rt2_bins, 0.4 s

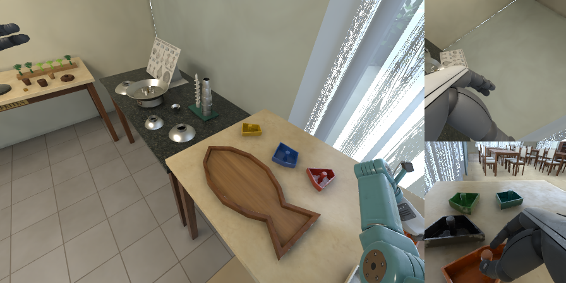R 463 -509 50, 19 -58 -79, -95 -32 0, 12, tips 15 29 124, 16 68 125, 6 43 74. L 365 400 529, 54 -83 17, -84 -53 9, 96, tips 15 12 123, 21 -106 124, 4 -106 125. Base. Camera 124 17 610, 71 15 -69, 20 -98 0

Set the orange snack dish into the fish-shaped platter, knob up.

0 129 126 125 127 128 128 231 128 127 128 128 124 128 128 128 128 128 128 128 128 128 128 0 128 128 128 128 128 128 128 128 128 128 128 128
